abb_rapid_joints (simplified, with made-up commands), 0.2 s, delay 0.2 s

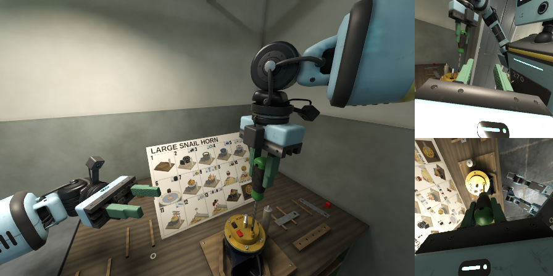R joints 169 22 -119 89 -45 86 119, 487 -114 285, 0 1 -100, -91 -42 0, 31. L joints 99 55 -72 101 1 64 -92, 455 124 248, -30 -93 20, -95 30 0, 46. Torso joints 376. Base. Camera 219 0 469, 94 0 -34, 0 -100 0
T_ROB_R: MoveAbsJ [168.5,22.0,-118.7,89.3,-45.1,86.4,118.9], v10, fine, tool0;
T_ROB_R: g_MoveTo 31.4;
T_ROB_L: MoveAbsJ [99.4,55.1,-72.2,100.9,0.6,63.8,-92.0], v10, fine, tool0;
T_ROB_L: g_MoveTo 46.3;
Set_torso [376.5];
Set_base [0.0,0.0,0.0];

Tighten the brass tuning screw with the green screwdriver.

T_ROB_R: MoveAbsJ [163.5,24.0,-110.5,88.7,-50.3,91.4,80.6], v200, fine, tool0;
T_ROB_R: g_MoveTo 0.0;
T_ROB_L: MoveAbsJ [99.5,55.2,-72.2,101.0,0.6,63.8,-91.9], v10, fine, tool0;
Set_base [0.1,-0.2,0.0];
